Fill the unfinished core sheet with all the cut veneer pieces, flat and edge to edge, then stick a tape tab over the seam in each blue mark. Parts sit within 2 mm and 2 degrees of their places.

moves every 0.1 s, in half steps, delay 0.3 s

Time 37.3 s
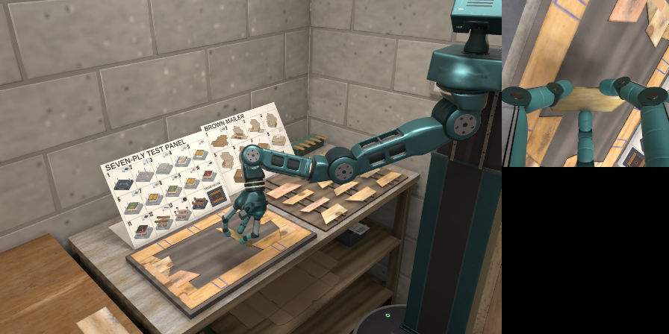C526 R483690522462592500442476578039t500474652i524514652m474515653e560642537

R507508578486562488500
R508510581486562488500
R509510583488562489500
R513512583489562490500
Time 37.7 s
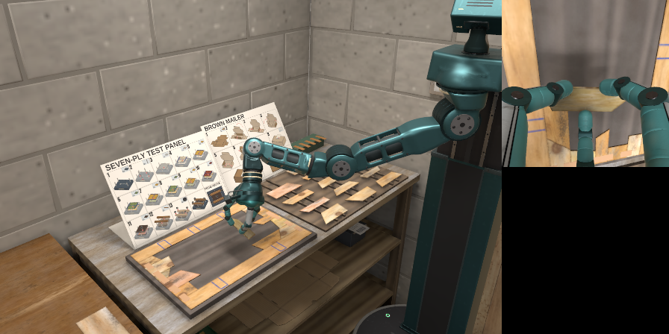C526 R484692541474597503488494599039t500474652i524514652m474515653e562646550

R515514584491560491500
R517512585491560491500
R521508587491560491500
R524510589493560492500
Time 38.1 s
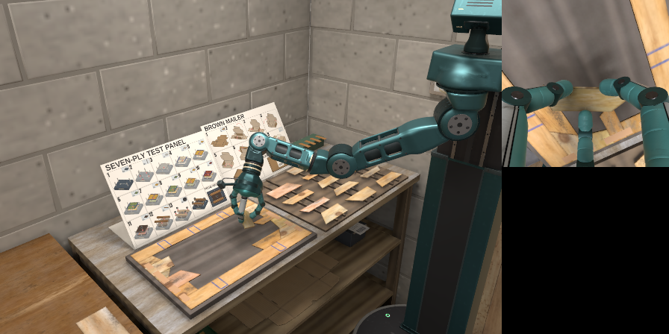C526 R487695556483599503528501596039t500474652i524514652m474515653e565648556

R527508588495560493500
R530508585495558493500
R532506582496556494500
R531506572496550494500
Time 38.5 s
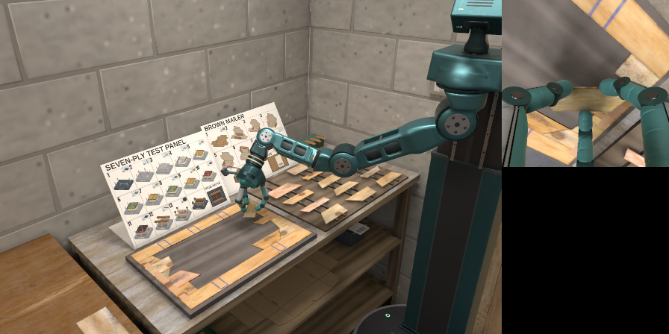C526 R491697575492600502568504573039t500474652i524514652m474515653e569652565

R527508552498536495500
R519508532498522495500
R511504514499510497500
R503500504
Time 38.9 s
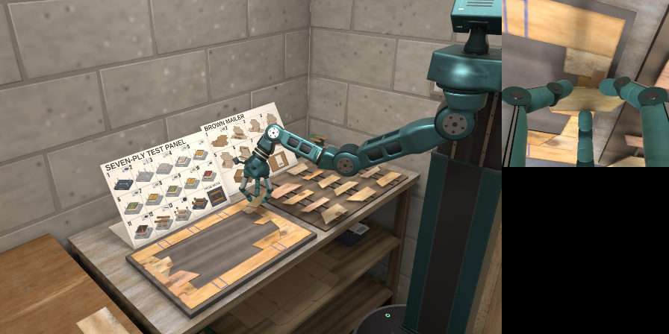C526 R498699594498600500593502536039t500474652i524514652m474515653e574655572

hold
hold
hold
B505500500
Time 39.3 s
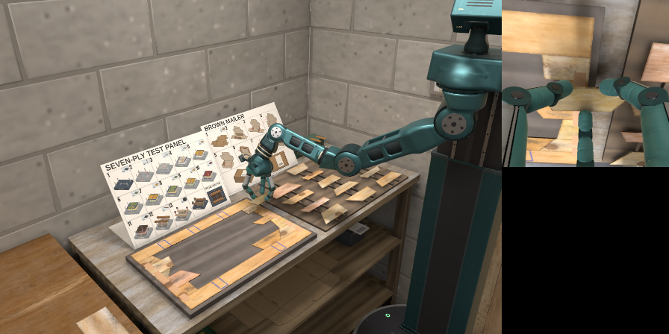C526 R501700597500600499595500530039t500474652i524514652m474515653e575655573

B514500500
B524500499
B534500499
B543500498
B550500498
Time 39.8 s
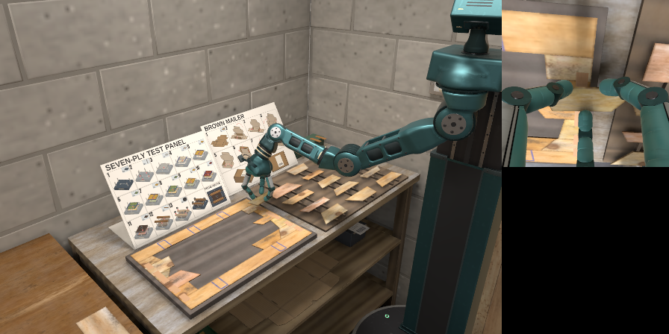C526 R498699595499600499595501530039t500474652i524514652m474515653e571655569

B556500497
B562500497
B566500497
B568500497
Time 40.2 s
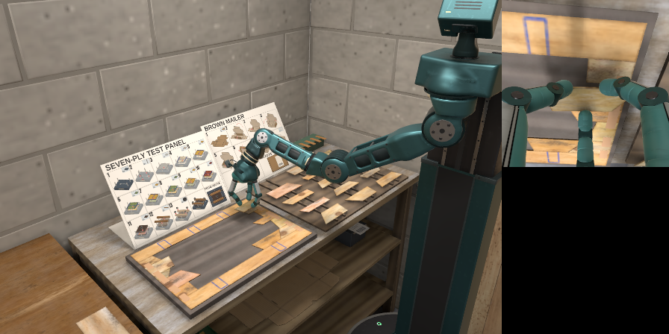C526 R484700582500600500596500530039t500474652i524514652m474515653e556655555

B569500496
B569500496
B566500497
B563500497
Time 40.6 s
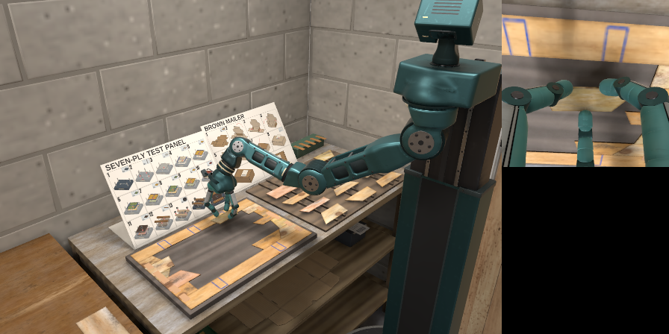C526 R463700564500600500596500529039t500474652i524514652m474515653e534655536

B558500497
B551500497
B543500498
B534500499
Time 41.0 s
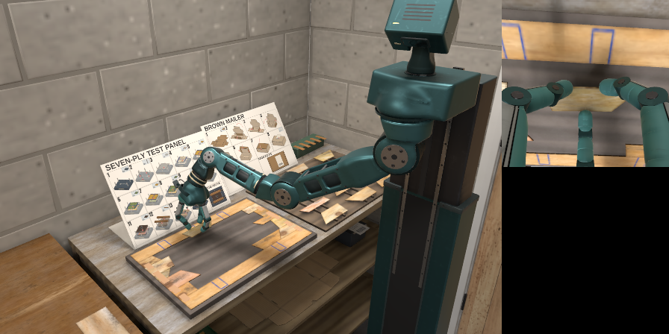C526 R443700546500600500596500528039t500474652i524514652m474515653e514655518

B525500499
B516500499
hold
hold
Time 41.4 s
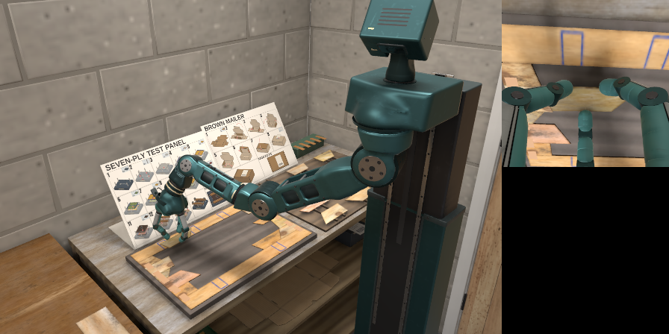C526 R430700535500600500596500527039t500474652i524514652m474515653e503655508

R503500504 B500500500
R498508504503500504500
R492516503506502505500
R490520502508504506500
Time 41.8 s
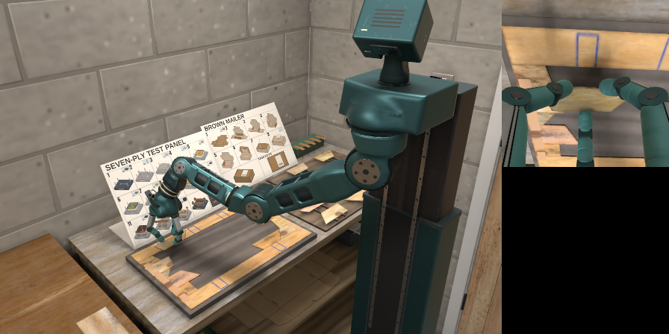C526 R428700534500600500596500527039t500474652i524514652m474515653e502655507

R494518504505502507500
R498512504504500505500
hold
hold
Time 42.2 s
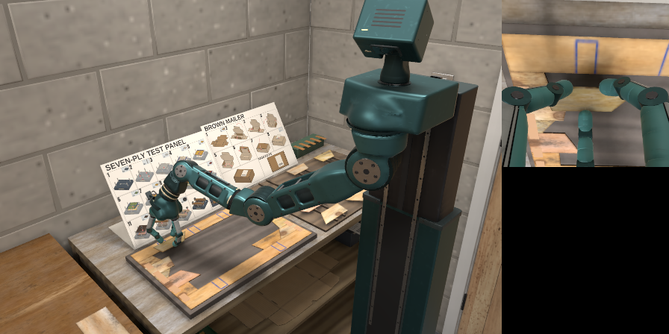C526 R427702535497600503597502526039t500474652i524514652m474515653e503657506

hold
hold
R499506497498502499500
R497512496
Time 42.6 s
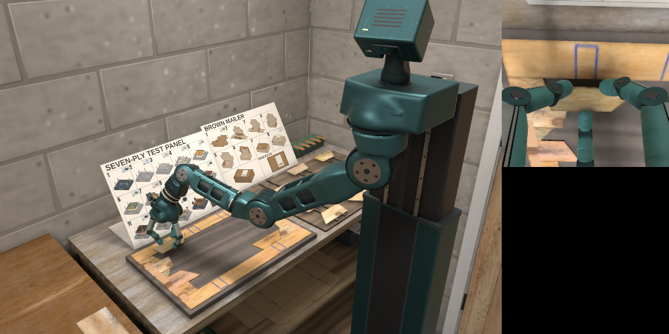C526 R426704535495600505597504526039t500474652i524514652m474515653e503659506

R497516496
R499516497
R501514498
R500510500
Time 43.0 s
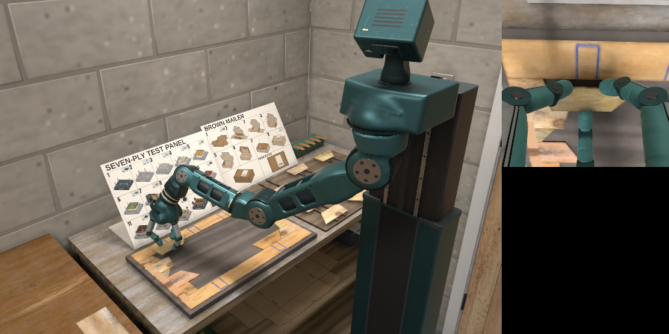C526 R426705535495600505597504525039t500474652i524514652m474515653e503659505

hold
hold
R500500500t500498500i500500499m503499499
Rt500494500i504502500m499501499
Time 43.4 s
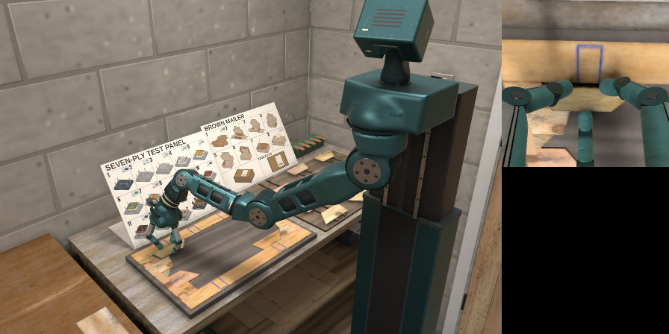C526 R426708535495600505597504525039t500474652i524514652m474515653e503659505

Rt500491501i506504501m496502500
Rm495503500
hold
Rm498501500
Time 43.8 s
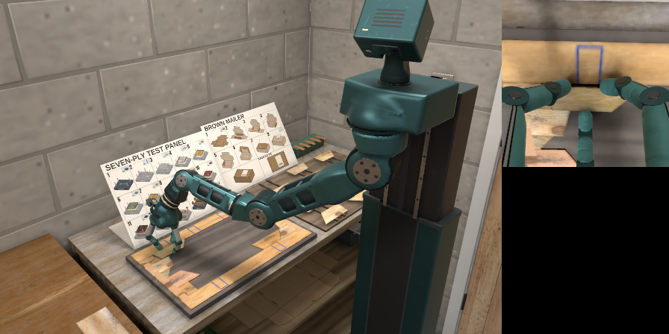C526 R426708535495600505597504525045t500469652i527515652m473516652e503659505

R500502500
R500504500
R496504503
R495502504
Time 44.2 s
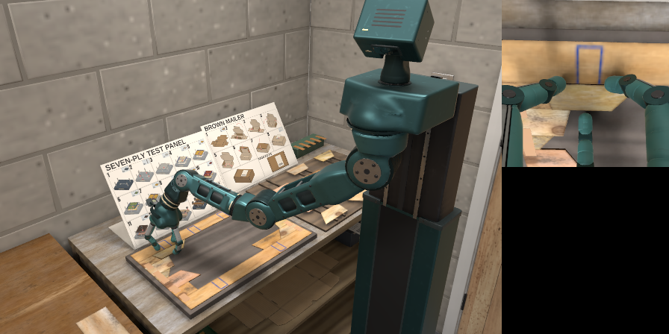C526 R426709535495600505597504525053t500465652i530517653m469518652e503659505

R495498506
R495498504
hold
hold
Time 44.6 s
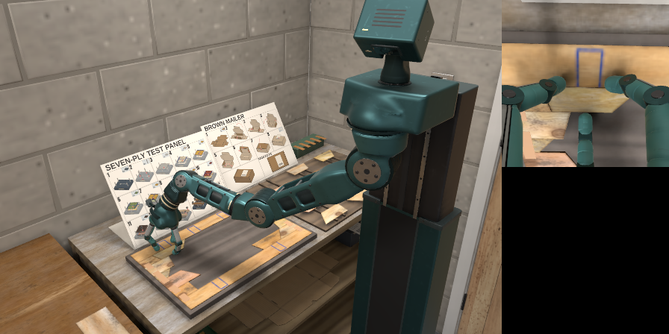C526 R425709536495600505597504525053t500465652i530517653m469518652e503658506

R501498498
R504498497
R504492497
R504484497
R501474498
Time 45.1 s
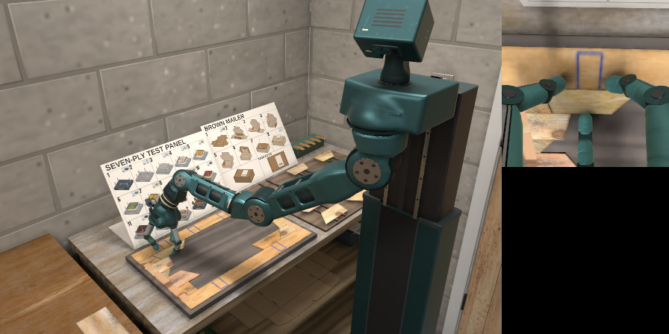C526 R425709536495600505597504525053t500465652i530517653m469518652e503658506

R501466498
R500464500
R500470500
R500478500
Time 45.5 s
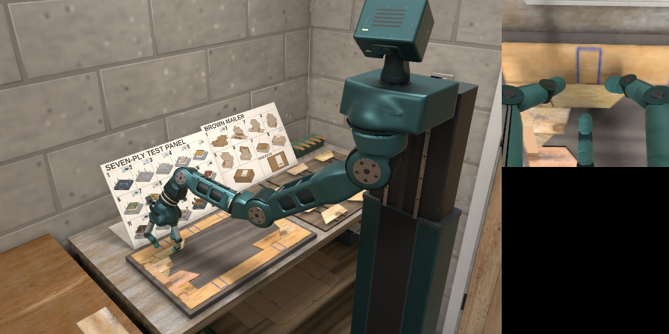C526 R425705535495600505597504525053t500465652i530517653m469518652e503658506

R500486500
R500492500
hold
hold
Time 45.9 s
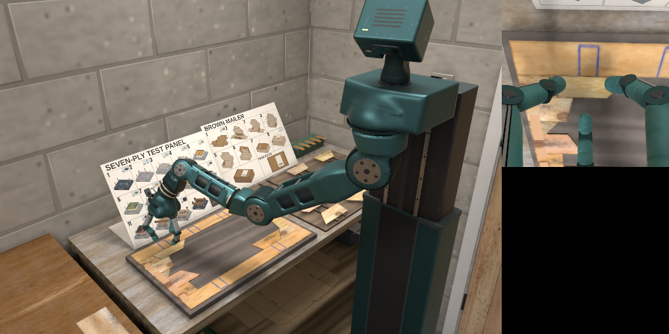C526 R425699535495600505597504525053t500465652i530517653m469518652e502656506

hold
R500496500
R500486500e500486500
R500472500e501470498
R500458500e500458500
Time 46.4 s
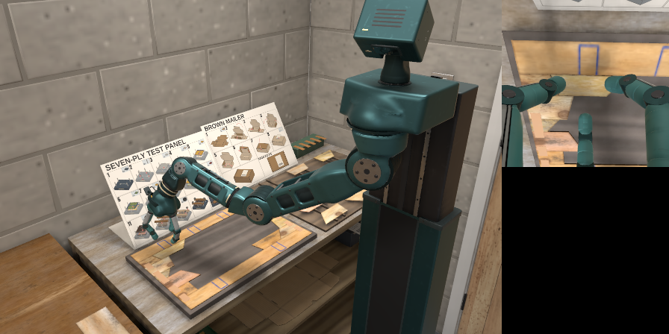C526 R425698535495600505597504525053t500465652i530517653m469518652e502656506

R503450499e498456499
R500446500e498456499
R500456500e498460499
R500462500e500462500
